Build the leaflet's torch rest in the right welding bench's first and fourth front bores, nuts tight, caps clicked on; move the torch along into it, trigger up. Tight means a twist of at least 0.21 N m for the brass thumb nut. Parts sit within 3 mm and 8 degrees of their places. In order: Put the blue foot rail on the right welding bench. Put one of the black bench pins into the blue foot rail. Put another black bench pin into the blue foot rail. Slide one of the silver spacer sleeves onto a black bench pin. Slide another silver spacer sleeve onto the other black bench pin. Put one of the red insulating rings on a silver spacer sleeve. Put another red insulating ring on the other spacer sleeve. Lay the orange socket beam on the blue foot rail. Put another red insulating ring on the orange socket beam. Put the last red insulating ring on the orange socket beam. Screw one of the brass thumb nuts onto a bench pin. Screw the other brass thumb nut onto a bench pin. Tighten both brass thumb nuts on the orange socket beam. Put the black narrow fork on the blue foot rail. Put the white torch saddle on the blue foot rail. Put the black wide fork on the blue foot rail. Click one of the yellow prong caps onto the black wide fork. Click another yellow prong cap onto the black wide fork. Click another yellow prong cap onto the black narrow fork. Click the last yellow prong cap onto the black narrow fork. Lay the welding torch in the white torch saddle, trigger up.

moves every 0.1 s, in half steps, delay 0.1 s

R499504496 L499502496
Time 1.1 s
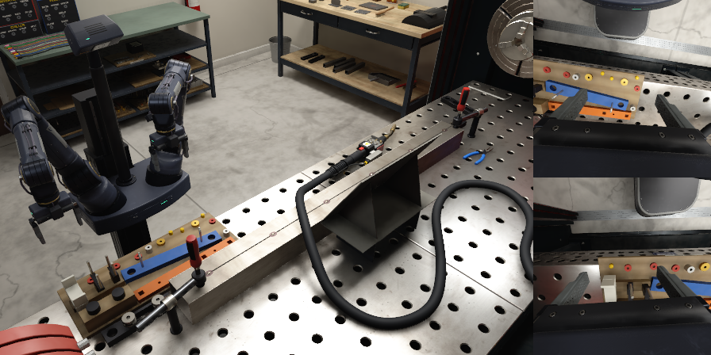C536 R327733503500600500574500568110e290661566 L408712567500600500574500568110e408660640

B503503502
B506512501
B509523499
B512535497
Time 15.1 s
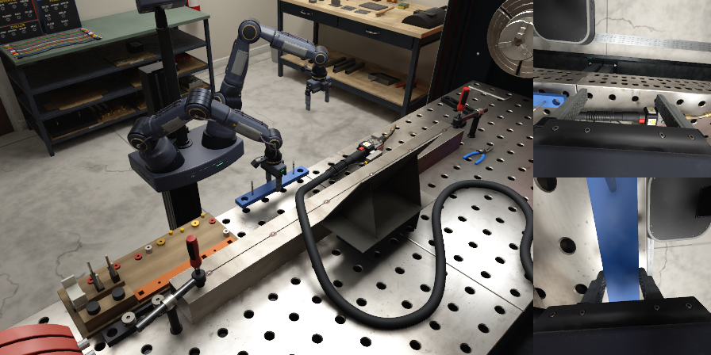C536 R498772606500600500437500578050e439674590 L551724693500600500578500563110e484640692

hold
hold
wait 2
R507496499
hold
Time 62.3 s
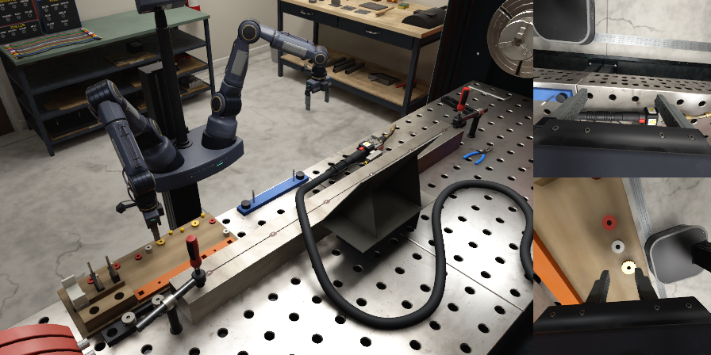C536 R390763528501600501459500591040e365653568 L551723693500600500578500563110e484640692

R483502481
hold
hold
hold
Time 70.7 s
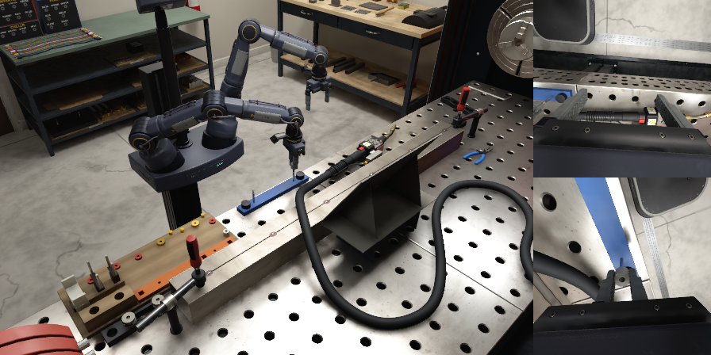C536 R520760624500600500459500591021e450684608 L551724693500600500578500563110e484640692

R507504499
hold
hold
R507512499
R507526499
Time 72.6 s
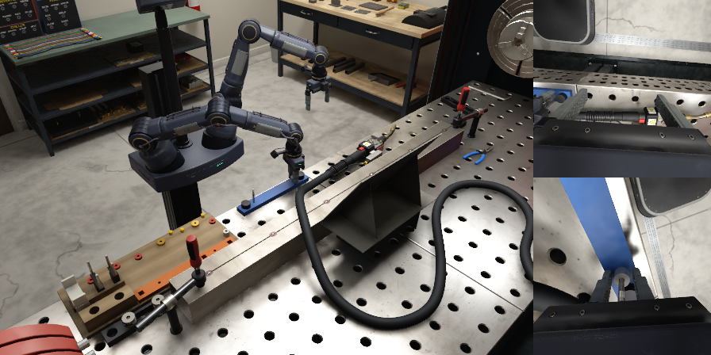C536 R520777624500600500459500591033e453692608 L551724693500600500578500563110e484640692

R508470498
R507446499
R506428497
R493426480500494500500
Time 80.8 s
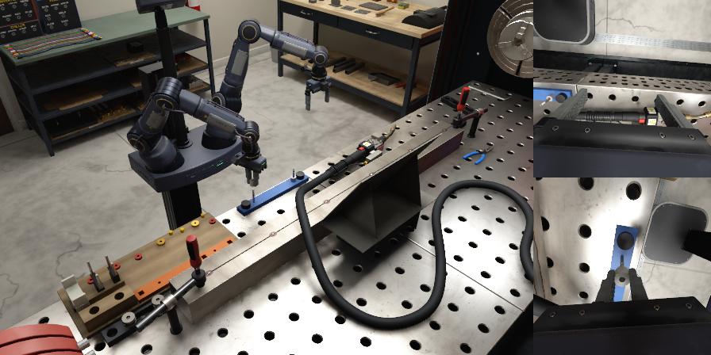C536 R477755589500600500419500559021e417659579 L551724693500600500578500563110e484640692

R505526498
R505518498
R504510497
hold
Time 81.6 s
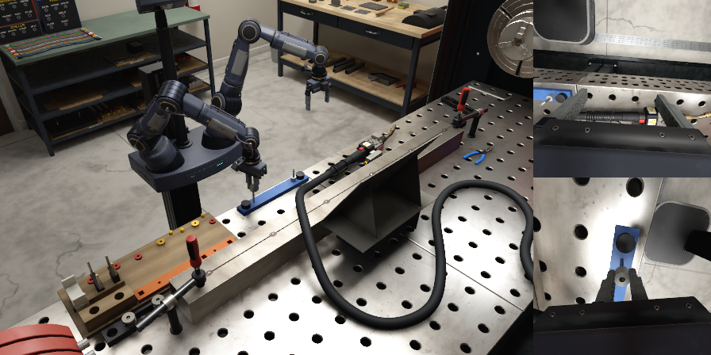C536 R477761589500600500419500559021e419661578 L551724693500600500578500563110e484640692

R505540496
R505544496
R504548497
R505546498
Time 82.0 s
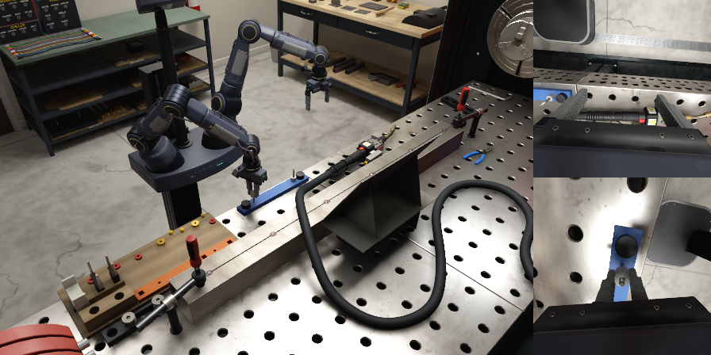C536 R477770589500600500419500559021e422664577 L551724693500600500578500563110e484640692

R505540498
R504528497500500500512
R504514497
hold
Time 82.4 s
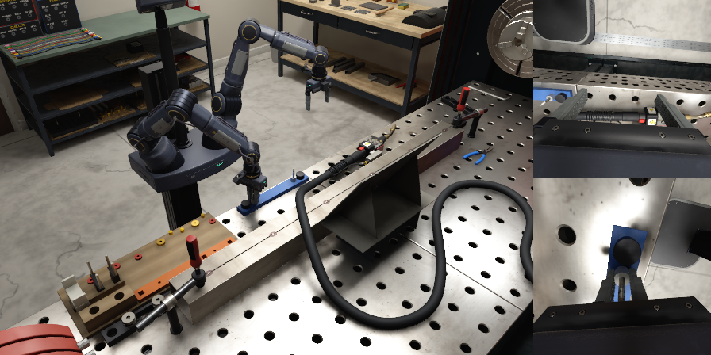C536 R477777589500600500419500559021e426668577 L551724693500600500578500563110e484640692

hold
hold
R506502497
hold
hold
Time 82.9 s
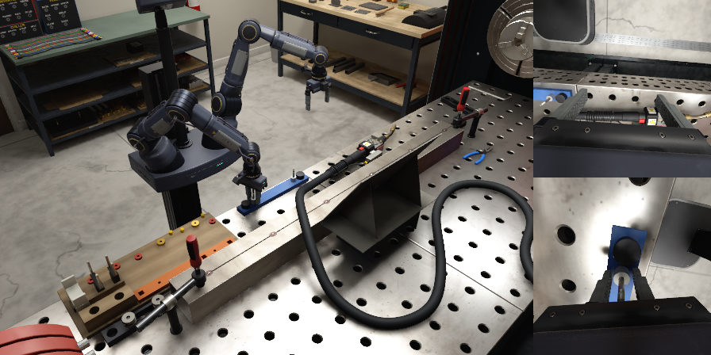C536 R477777589500600500419500559033e426668577 L551724693500600500578500563110e484640692

hold
R505488496
R505470496
R504446497
R502430496
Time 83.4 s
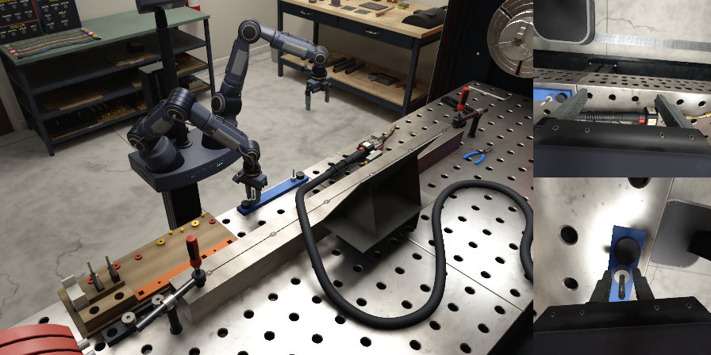C536 R477774589500600500419500559033e425667577 L551724693500600500578500563110e484640692

R487424486
R466438470499500502503
R441460454
R426484443502500501500
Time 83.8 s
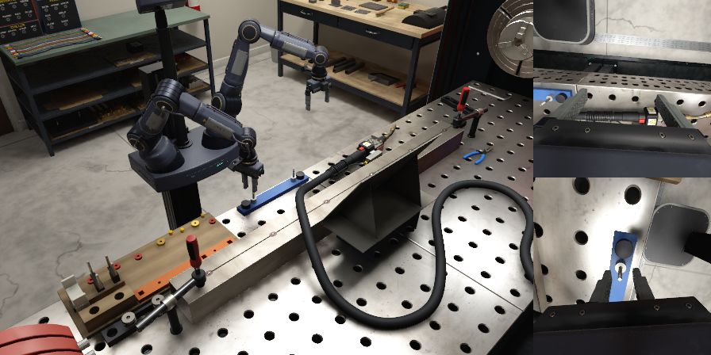C536 R473758586500600500419500559033e415658577 L551724693500600500578500563110e484640692

R418494437
R416494438
R416494438
R419498439499500502503
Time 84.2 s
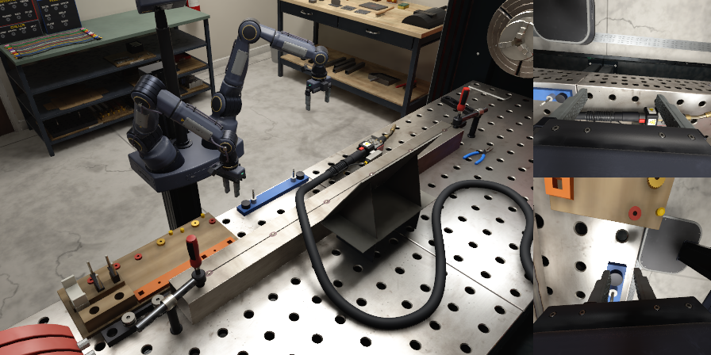C536 R455755574500600500419500559036e399653573 L551724693500600500578500563110e484640692

R430518448
R447540459
R472544473
R493536487
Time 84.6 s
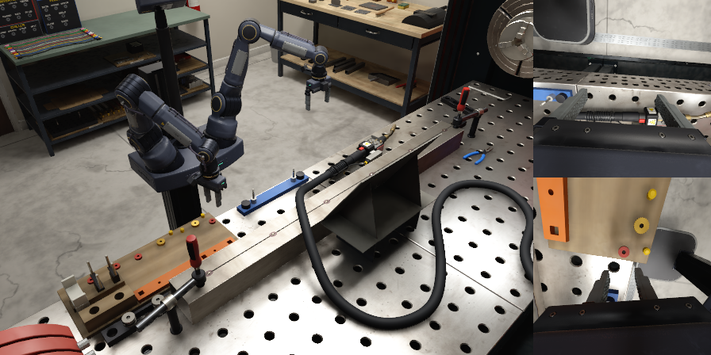C536 R439759564500600500419500559039e389652571 L551724693500600500578500563110e484640692

R503520495
hold
hold
hold
hold
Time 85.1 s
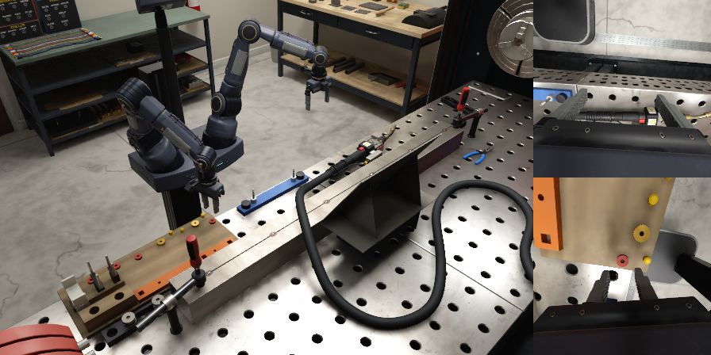C536 R438764563500600500419500559039e390653569 L551723693500600500578500563110e484640692

R503500495
hold
R503502495
R503502495
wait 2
R503510495
R503522495
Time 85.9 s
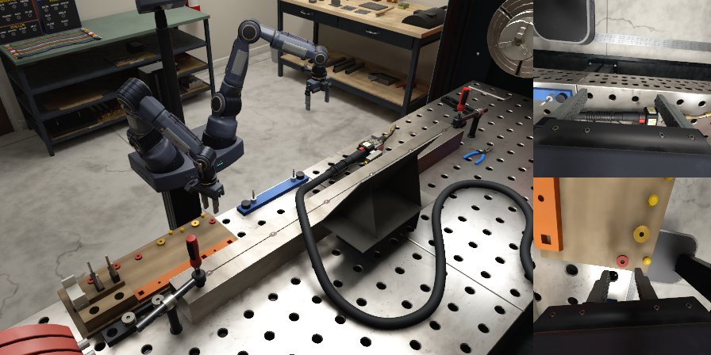C536 R438764562500600500419500559039e390654569 L551723693500600500578500563110e484640692

R503538495
R501548494500498500500
R502548496
R503542495
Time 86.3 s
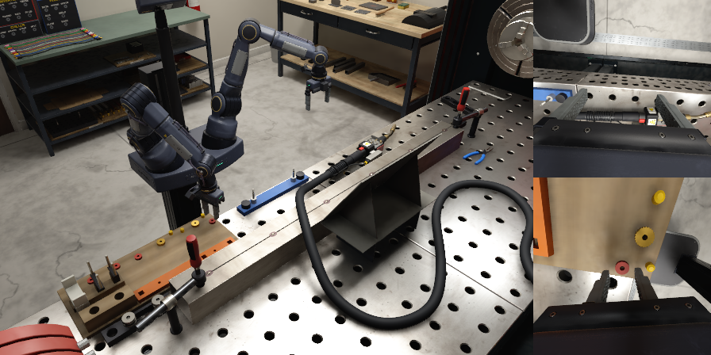C536 R437773562500600500419500558039e394657566 L551723693500600500578500563110e484640692

R503532495
R504522493
R503512495500500500500
hold
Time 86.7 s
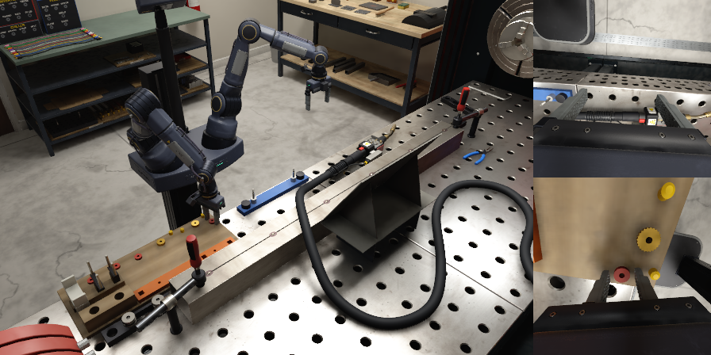C536 R437779562500600500419500558039e397661564 L551723693500600500578500563110e484640692

hold
R506500494500500500461
hold
R503502495
hold
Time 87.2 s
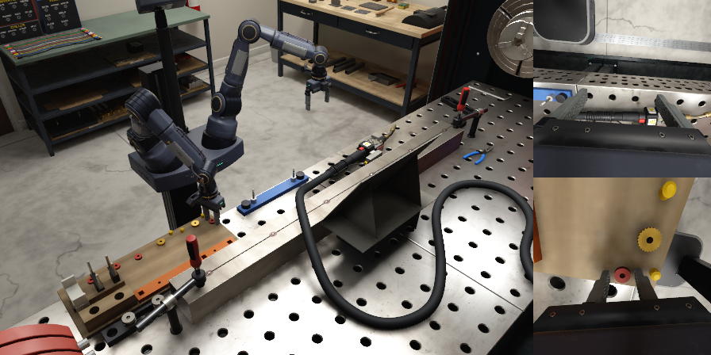C536 R437779562500600500419500558039e397661563 L551723693500600500578500563110e484640692

hold
hold
hold
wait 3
R503486495
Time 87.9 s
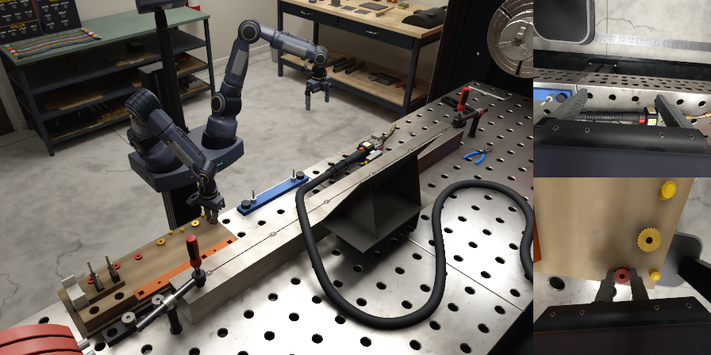C536 R437779563500600500419500558023e397661563 L551723693500600500578500563110e484640692

R507468499
R522456519
R540454543
R556462565
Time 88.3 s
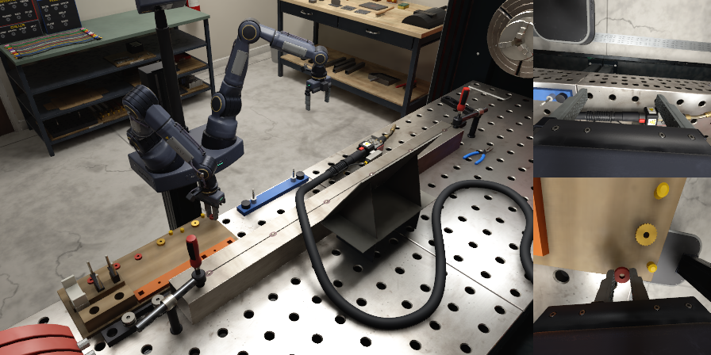C536 R439773564500600500419500558023e396658566 L551723693500600500578500563110e484640692

R563476576
R568484583
R573484583
R578484577
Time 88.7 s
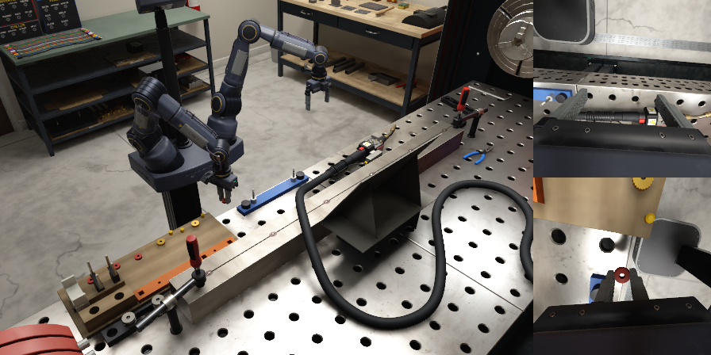C536 R451766581500600500419500558023e403655574 L551723693500600500578500563110e484640692

R583482573
R588482569
R591484564
R596484558
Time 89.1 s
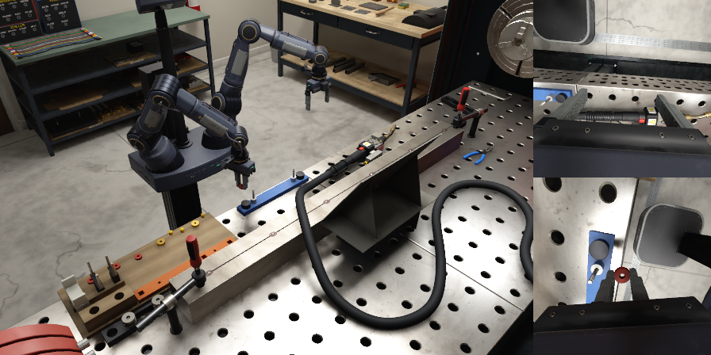C536 R468762597500600500419500558023e416656581 L551723693500600500578500563110e484640692

R596484553
R600484551
R601484549
R606484547
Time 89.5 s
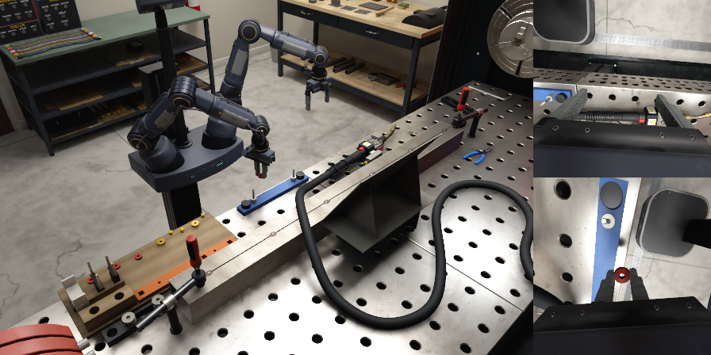C536 R488759609499600500419500558023e429663589 L551724693500600500578500563110e484640692

R606484545
R601486537
R592488532
R575490525
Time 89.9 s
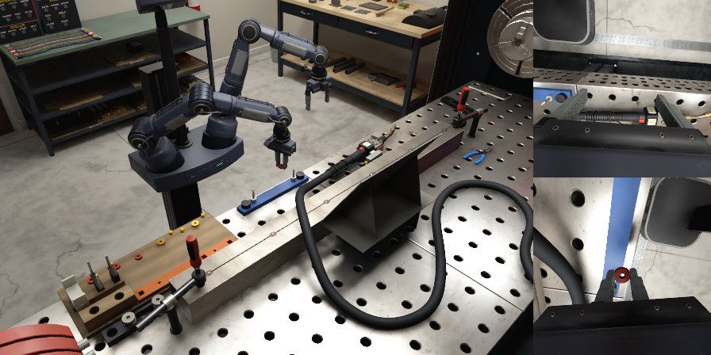C536 R509755619499600500419499558023e443674599 L551724693500600500578500563110e484640692

R557492517
R536494506
hold
hold
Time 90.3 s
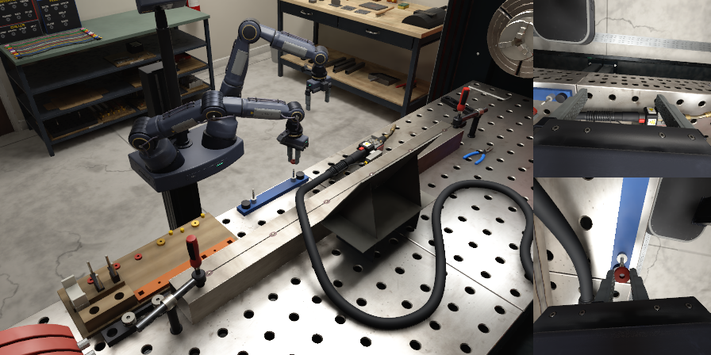C536 R520753624500600500419500558023e450683606 L551724693500600500578500563110e484640692

hold
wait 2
R507502499
hold
hold
